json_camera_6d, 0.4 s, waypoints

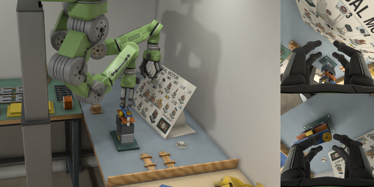R -63 42 1619, -7 91 42, 7 -41 91, 33, tips 19 -25 146, 18 24 146, -18 22 146, -18 -22 146. L 54 -96 1812, -7 91 41, 89 24 -38, 30, tips 19 23 147, 18 -23 147, -18 -23 147, -18 23 147. Base. Camera 1703, 7 -91 -42
{"right": {"position": [-0.063, 0.042, 1.619], "rotation": [-0.994, -0.099, 0.037, 0.075, -0.412, 0.908], "gripper": 0.033, "thumb": [0.019, -0.025, 0.146], "index": [0.018, 0.024, 0.146], "middle": [-0.018, 0.022, 0.146], "ring": [-0.018, -0.022, 0.146]}, "left": {"position": [0.054, -0.096, 1.812], "rotation": [0.445, -0.345, 0.827, 0.893, 0.238, -0.381], "gripper": 0.030, "thumb": [0.019, 0.023, 0.147], "index": [0.018, -0.023, 0.147], "middle": [-0.018, -0.023, 0.147], "ring": [-0.018, 0.023, 0.147]}, "base": [0.000, 0.000, 0.000]}

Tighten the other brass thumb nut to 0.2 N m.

{"right": {"position": [-0.063, 0.041, 1.621], "rotation": [-0.995, -0.042, -0.091, -0.065, -0.420, 0.905], "gripper": 0.030, "thumb": [0.019, -0.022, 0.146], "index": [0.018, 0.023, 0.146], "middle": [-0.018, 0.022, 0.146], "ring": [-0.018, -0.022, 0.147]}, "left": {"position": [0.054, -0.096, 1.812], "rotation": [0.445, -0.345, 0.827, 0.893, 0.238, -0.381], "gripper": 0.030, "thumb": [0.019, 0.023, 0.147], "index": [0.018, -0.023, 0.147], "middle": [-0.018, -0.023, 0.146], "ring": [-0.018, 0.023, 0.147]}, "base": [0.000, 0.000, 0.000]}
